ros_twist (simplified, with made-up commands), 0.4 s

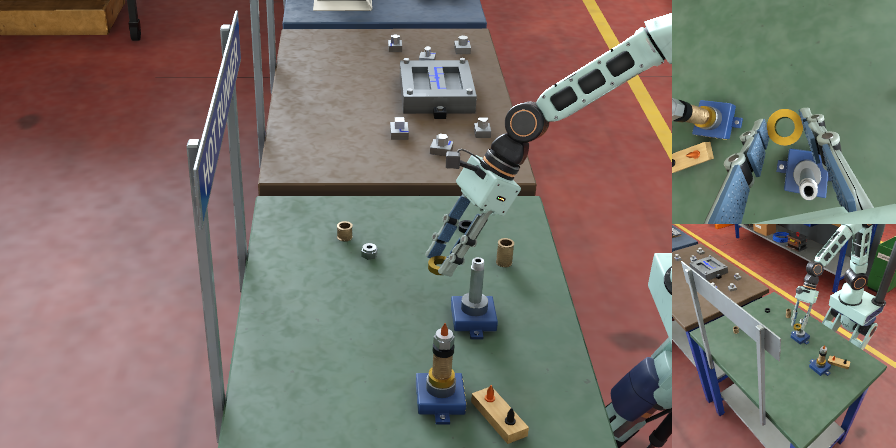R 513 16 170, 47 18 -86, 37 -93 0, 42. Base. Camera 665 1460 1179, 2 -84 -55, -100 -2 -1

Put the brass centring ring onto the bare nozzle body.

twist: {linear: {x: -0.120, y: -0.074, z: 0.024}, angular: {x: 0.00, y: 0.00, z: 0.09}}
gripper: {position: 0.032}
cmd_vel: {linear: {x: 0.000, y: 0.000}, angular: {z: 0.000}}
